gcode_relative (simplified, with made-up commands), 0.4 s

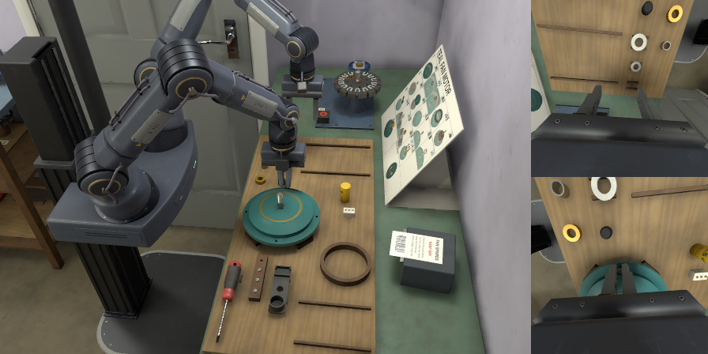R 454 -12 68, 0 0 -100, 100 -1 0, 8. L 484 193 146, 0 0 -100, -100 0 0, 60. Base. Camera 605 -986 958, -15 74 -66, 99 15 -6

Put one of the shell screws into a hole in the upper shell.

T1 G91 G1 X-0.2 Y0.2 Z-8.0 A0.0 B0.0 C0.0 S0.0
